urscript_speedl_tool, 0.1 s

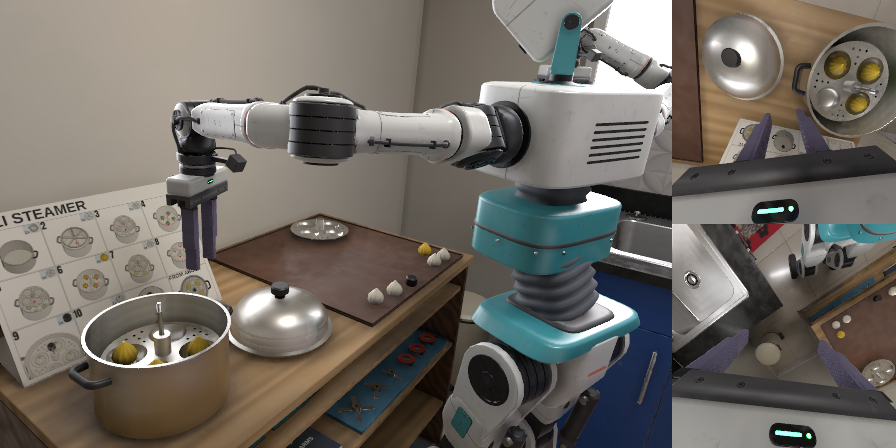R 610 162 1335, 0 100 0, -98 0 -20, 128. L -236 373 833, -1 100 0, -28 0 -96, 46. Base. Camera 558, 2 33 94, 100 -5 0

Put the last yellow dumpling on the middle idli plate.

speedl(in_tool([0.000, 0.000, 0.000, 0.00, 0.00, 0.00]), a=5) # right
rq_move(0) # right
speedl(in_tool([0.087, -0.279, 0.001, 0.00, 0.06, 0.14]), a=5) # left
rq_move(163) # left
set_base([0.000, 0.000, 0.00])
